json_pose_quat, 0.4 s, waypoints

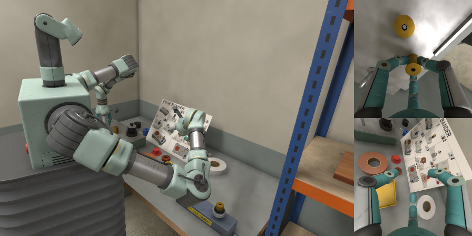R 538 39 1042, 25 78 -57, 95 -30 0, 72, tips 0 -44 147, 38 22 147, -38 22 147. L 281 531 912, -1 -2 -100, -15 -99 2, 20, tips 0 18 147, 16 -9 146, -16 -8 146. Base. Camera 0 -767 1486, 50 79 -36, 85 -52 5
{"right": {"position": [0.538, 0.039, 1.042], "rotation": [0.272, -0.716, -0.523, -0.374], "gripper": 0.072, "thumb": [0.000, -0.044, 0.147], "index": [0.038, 0.022, 0.147], "middle": [-0.038, 0.022, 0.147]}, "left": {"position": [0.281, 0.531, 0.912], "rotation": [0.011, 0.997, -0.076, -0.002], "gripper": 0.020, "thumb": [0.000, 0.018, 0.147], "index": [0.016, -0.009, 0.146], "middle": [-0.016, -0.008, 0.146]}, "base": [0.000, 0.000, 0.000]}

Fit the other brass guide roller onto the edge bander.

{"right": {"rotation": [0.270, -0.716, -0.525, -0.373], "thumb": [0.000, -0.044, 0.146], "middle": [-0.039, 0.022, 0.146]}, "left": {"position": [0.281, 0.531, 0.901], "rotation": [0.010, 0.997, -0.079, -0.001], "gripper": 0.005, "thumb": [0.000, 0.000, 0.138], "index": [-0.001, 0.006, 0.135], "middle": [0.000, 0.006, 0.136]}}
